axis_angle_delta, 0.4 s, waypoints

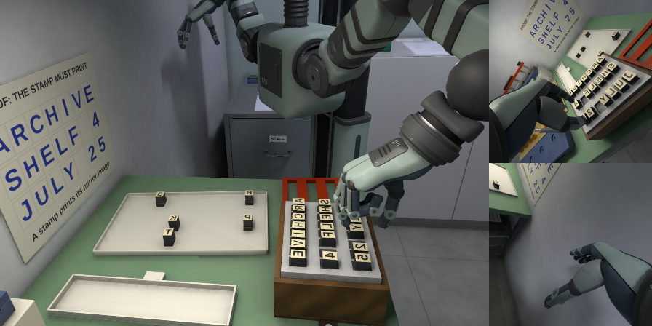R 282 -139 251, 0 0 -100, 100 0 0, 81, tips 13 -10 103, 18 89 104, 3 90 105, -11 90 102. L 280 610 139, 1 1 -100, -88 47 0, 20, tips 12 -17 105, 13 -62 105, 5 -37 61, -9 -34 55. Base. Camera 547 906 425, -30 -83 -47, -93 37 -5

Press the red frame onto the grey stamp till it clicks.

right position: 0.0 0.0 0.0
left position: 0.1 0.0 0.4; rotation: -0.83 0.53 0.16 0.1; thumb: 0.0 0.0 0.0; index: 0.0 0.0 0.0; middle: 0.0 0.0 0.1; ring: 0.0 0.0 0.0
base: 0.0 0.0 0.0
